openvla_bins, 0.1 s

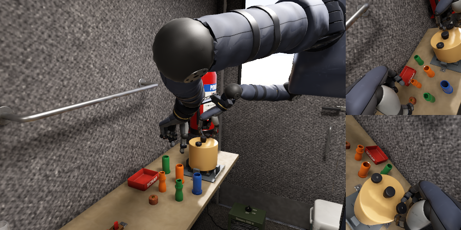R 156 90 1111, 3 96 28, -98 -3 20, 17, tips 15 24 124, 16 69 125, 6 43 70, -10 40 61, -22 39 56. L 14 105 830, 2 96 27, 52 23 -83, 29, tips 15 -17 124, 15 -77 125, 6 -44 74, -10 -40 66, -21 -39 60. Base. Camera 1305, -2 -96 -27

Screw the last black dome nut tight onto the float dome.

128 128 128 126 94 118 46 128 128 128 128 128 128 128 128 127 128 128 128 128 128 128 128 128 128 128 128 128 77 128 128 128 128 128 128 128 128 128 128 128 128 128 128 128 128 128 128
